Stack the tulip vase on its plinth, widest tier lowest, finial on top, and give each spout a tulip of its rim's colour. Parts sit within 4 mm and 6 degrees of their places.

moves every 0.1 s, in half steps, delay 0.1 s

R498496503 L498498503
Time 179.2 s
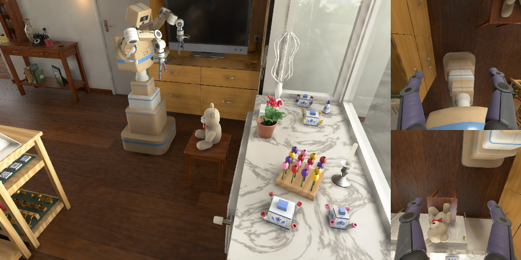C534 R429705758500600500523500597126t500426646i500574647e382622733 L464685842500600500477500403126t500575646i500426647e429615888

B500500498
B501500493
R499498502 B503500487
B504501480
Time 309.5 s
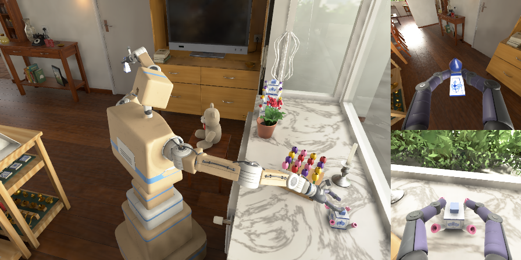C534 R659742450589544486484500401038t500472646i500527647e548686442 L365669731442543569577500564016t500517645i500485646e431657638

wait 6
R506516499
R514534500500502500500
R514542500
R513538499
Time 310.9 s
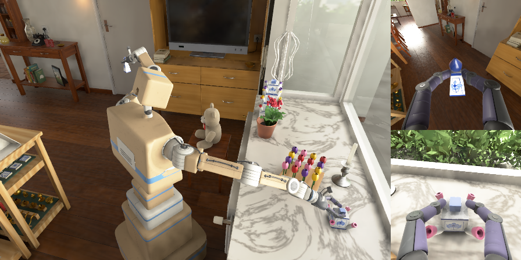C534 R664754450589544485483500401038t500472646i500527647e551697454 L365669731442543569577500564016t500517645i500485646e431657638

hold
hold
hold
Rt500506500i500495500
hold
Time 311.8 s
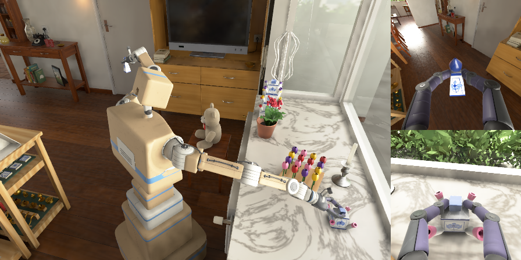C534 R664755450589544485483500401025t500480647i500521647e551698455 L365669731442543569577500564016t500517645i500485646e431657638

R496496499t500500499i500495500
Rt500506498i500494498
Rt500516494i500482493
Rt500524490i500472486
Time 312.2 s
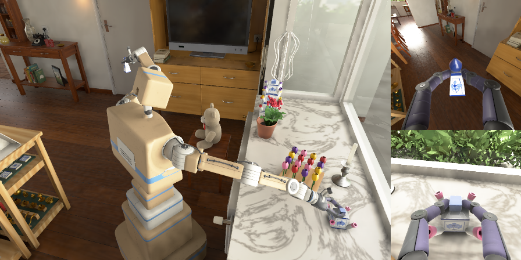C534 R664755450589544485483500401020t500481646i500518647e551698455 L365669731442543569577500564016t500517645i500485646e431657638

Rt500524489i500469484
Rt500524489i500468483
hold
Rt500523489
hold
R496492499
R496474499
R495452504
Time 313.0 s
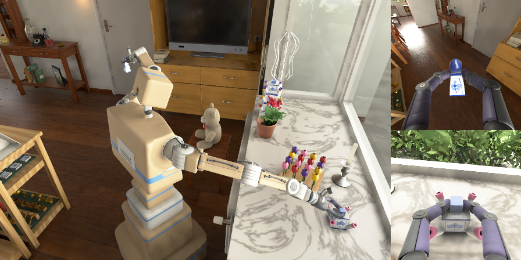C534 R664755450589544485483500401017t500484646i500518646e551697454 L365669731442543569577500564016t500517645i500485646e431657638

R492432516500496500500
R487420527500494500500
R482412538500492500500
R478406548500490500500
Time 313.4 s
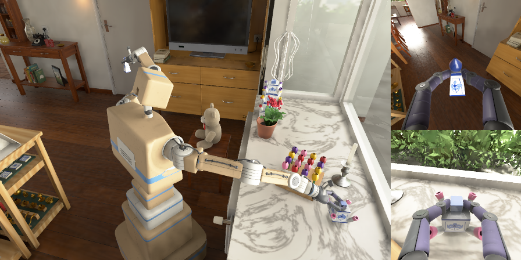C534 R663743453589544487485500401017t500484646i500518646e551688448 L365669731442543569577500564016t500517645i500485646e431657638

R476406551500488500500
R475404556501486498500
R475406556500484500500
R476404558500482500500
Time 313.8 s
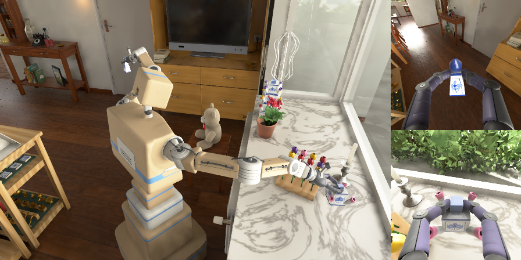C534 R659724464590544494493500400017t500484646i500518646e547678441 L365669731442543569577500564016t500517645i500485646e431657638

R476406558500480500500
R476408558500478500500
R476406558502476501500
R474408557502476501500
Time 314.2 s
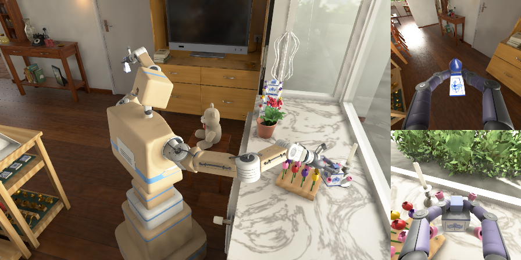C534 R654705476590544507508500400017t500484646i500518646e545672438 L365669731442543569577500564016t500517645i500485646e431657638

R473406559500476500500
R474410557501476498500
R476408558501474498500
R475412556500476500500
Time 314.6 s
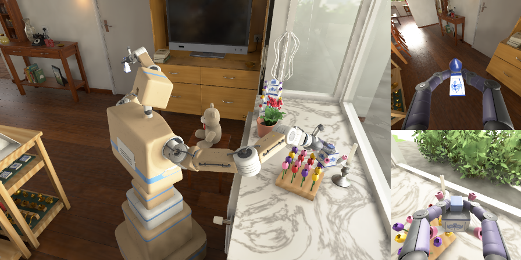C534 R649687489587544523525500403017t500484646i500518646e544665440 L365669731442543569577500564016t500517645i500485646e431657638

R474412557500478500500
R476418554500480500500
R481432543500484500500
R484444535500488500500
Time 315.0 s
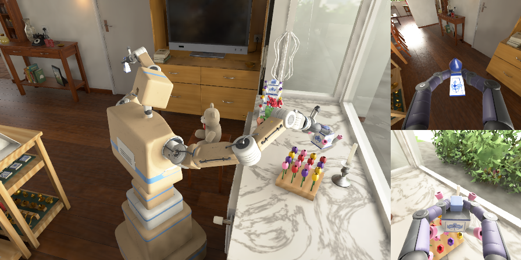C534 R645670501582544537541500409017t500484646i500518646e544657447 L365669731442543569577500564016t500517645i500485646e431657638

R487462523
R490472515501496498500
R494484506
hold
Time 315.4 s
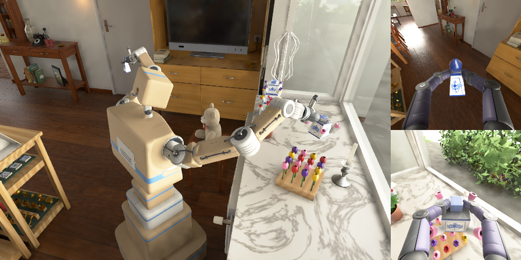C534 R642661507580544542546500411017t500484646i500518646e543652452 L365669731442543569577500564016t500517645i500485646e431657638

hold
hold
R496496499
B501500501
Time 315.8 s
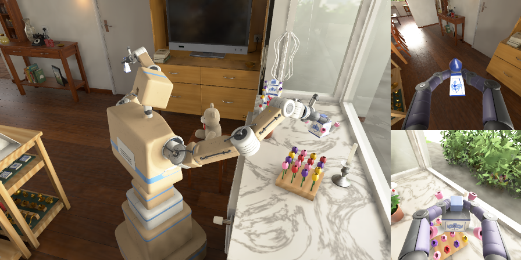C534 R642661508580544542547500412017t500484646i500518646e543652452 L365669731442543569577500564016t500517645i500485646e431657638

B505499506
B511499514
B518498522
B523498528
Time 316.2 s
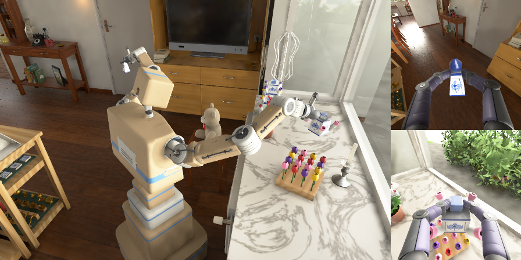C534 R644660512579543544548500413017t500484646i500518646e546651455 L363669731441543568575499566016t500517645i500485646e431657639

B529497535
B533497541
B538497547
B542497551
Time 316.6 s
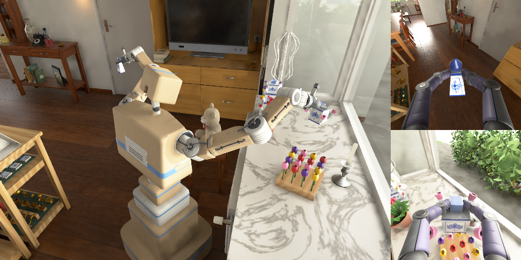C534 R653661540574544551557500418017t500484646i500518646e562651474 L352669730435543562569500573016t500517645i500485646e429657645

B543497552
B545497555
R495494497 B546497557
B547496558
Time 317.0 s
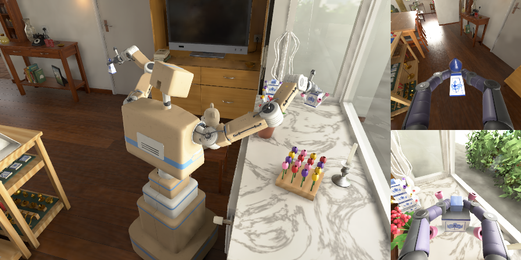C534 R663661585565544562569500427017t500484646i500518646e582651505 L336669726426543551557500582016t500517645i500485646e424657654

B546496555
Ri500467482 B545497555
B542497551
B539497548
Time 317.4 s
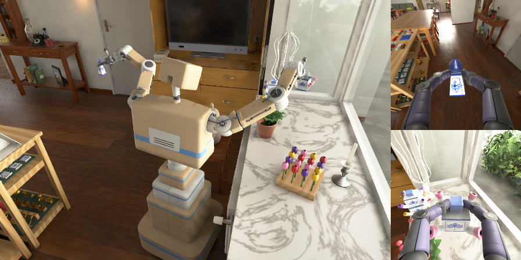C534 R665661634554544572580500440017t500484646i500518646e598651542 L319669719418543538542500591016t500517645i500485646e418657662

B534497542
B530498537
B526498532
B520498525
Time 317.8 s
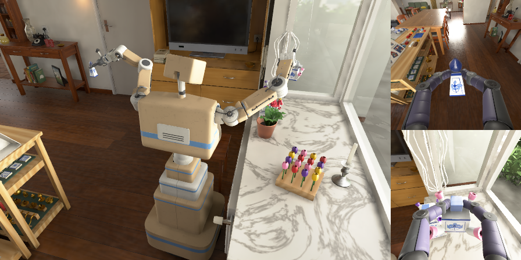C534 R660661672544544578587500451017t500484646i500518646e607651572 L306669711414543527530499595016t500517645i500485646e412657668

B514498518
B507499509
hold
hold
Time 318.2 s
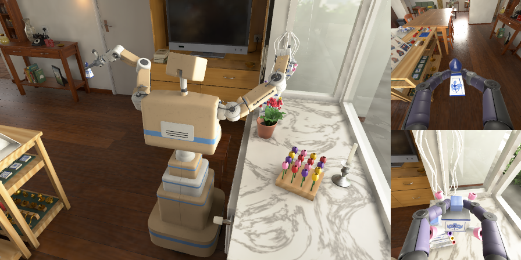C534 R657661689540544581590500456017t500484646i500518646e609651585 L301669708413543523525500597016t500517645i500485646e409657670

hold
hold
R484508513500494500500
R470520528500486500500e498504513
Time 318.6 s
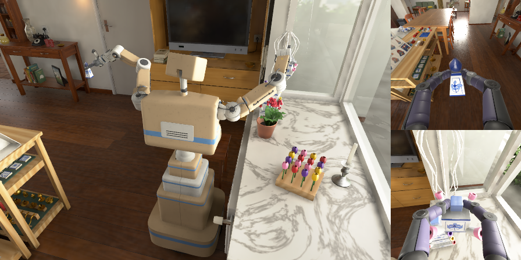C534 R657660688540544581590500456017t500484646i500518646e609651585 L301669708413543523525500597016t500517645i500485646e409657671

R455532542500480500500
R449538548500478500500
R452542547500482500500
R461538537501490498500
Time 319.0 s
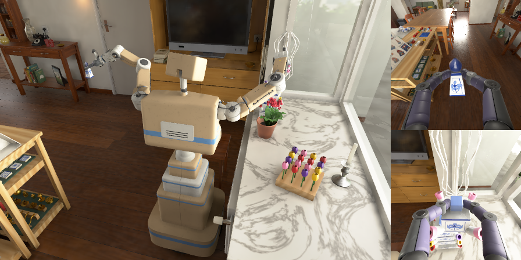C534 R648667697529544585594500467017t500484646i500518646e609654588 L301669708413543523525500597016t500517645i500485646e409657671

R472534525501494498500
R483528511
R493516503
hold
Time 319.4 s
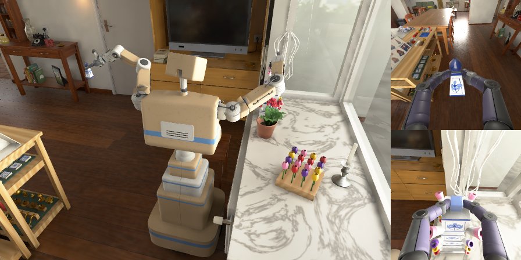C534 R642675703525544586596500472017t500484646i500518646e610657590 L301669708413543523525500597016t500517645i500485646e409657671

hold
R498496496
hold
hold
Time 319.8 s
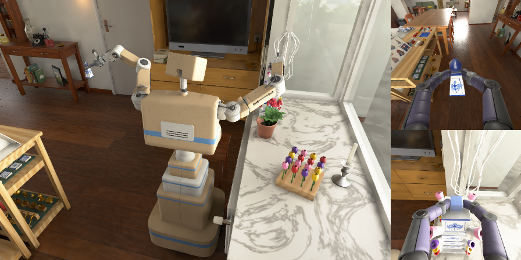C534 R642677704525544586596500472017t500484646i500518646e610658590 L301669708413543523525500597016t500517645i500485646e409657671

hold
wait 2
R498498499
hold
hold
